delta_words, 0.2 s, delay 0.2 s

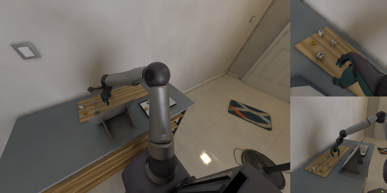R -302 564 507, 3 96 -26, -62 22 76, 40, tips 15 19 124, 24 74 125, 6 74 126, -10 40 65, -21 39 59. Base. Head -31 44. Camera 1410, 0 70 71, 100 0 0

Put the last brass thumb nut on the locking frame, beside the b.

R left 136 down 20 near 38 tipaway 11 cw 21 tipright 1 open 1t500500500r500500500l499500499
